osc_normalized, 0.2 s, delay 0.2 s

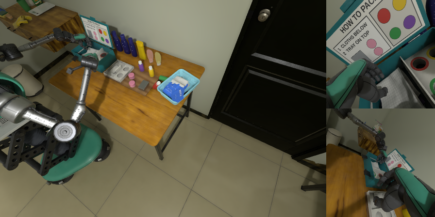R 477 -275 904, 18 26 -95, 51 80 31, 28, tips 15 26 124, 21 68 125, 4 69 125, -12 69 122, -28 70 110. L 700 45 803, 15 -1 -99, -99 6 -15, 24, tips 15 -27 124, 21 -67 125, 4 -66 125, -12 -67 122, -28 -69 109. Base. Camera 98 -1014 1528, 42 30 -86, 47 -88 -7

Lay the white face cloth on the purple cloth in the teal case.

[0.000, 0.000, 0.000, 0.000, 0.000, 0.000, 0.42, 0.000, 0.000, 0.000, 0.000, 0.000, 0.000, 0.000, 0.000, 0.000, 0.000, 0.000, 0.000, 0.000, 0.000, 0.000, -0.030, 0.002, -0.091, 0.012, 0.070, 0.010, 0.50, 0.000, 0.000, 0.000, 0.000, 0.000, 0.000, 0.000, 0.000, 0.000, 0.000, 0.000, 0.000, 0.000, 0.000, 0.000, 0.000, 0.000, 0.000]
